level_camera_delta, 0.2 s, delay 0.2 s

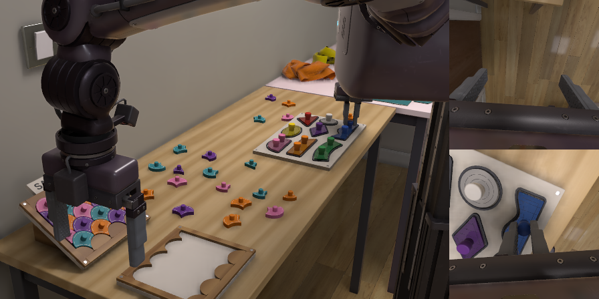R 402 570 1530, 0 100 1, 100 0 -4, 18. L -157 376 557, 0 100 0, 89 0 -45, 110. Base. Camera 609, 1 40 92, 100 -1 0

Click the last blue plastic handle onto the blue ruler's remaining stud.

R500496500499500500482 L500497503500500500500 B500500500
